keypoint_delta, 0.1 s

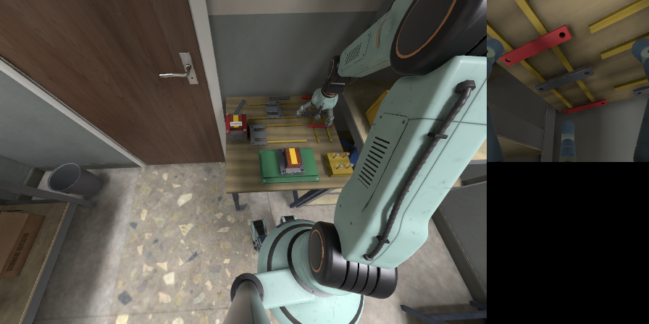R 325 567 510, 10 97 22, -57 -12 82, 139, tips 0 -78 147, 67 39 147, -66 38 147. Base. Camera 1492, 0 91 42, 100 0 0

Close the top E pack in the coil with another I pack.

R518512534512499513466501487t500500500i500500500m500500500 B500500500
